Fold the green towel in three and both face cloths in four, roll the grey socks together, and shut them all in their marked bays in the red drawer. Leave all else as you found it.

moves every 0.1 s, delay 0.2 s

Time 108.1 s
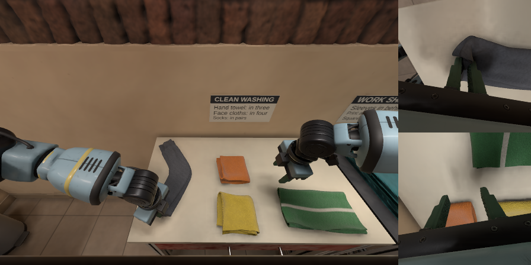C543 R571620325500599516500516401055e628535275 L464645301502600506539493592009e394556297 E500544

hold
hold
L497500491497500501500
L495493483494500502490
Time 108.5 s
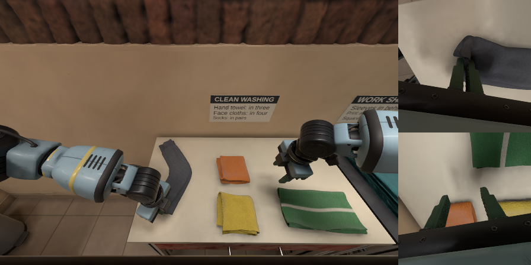C543 R571620325500599516500516401055e628535275 L464645302502600506539494592006e395556297 E500544

L497485487488500505500
L501478497482500508500
L507478509479501510500
L510481519479501510500
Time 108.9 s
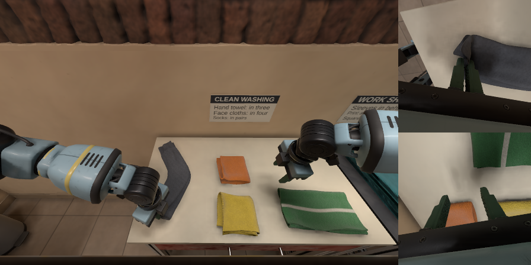C543 R571620325501599517500517401055e629535275 L463641298497600493539507592005e397552298 E500544

L511488524479501509500e539500515
L511496524478501509500e545509514
L510505521479501509500
L509511519481501509500
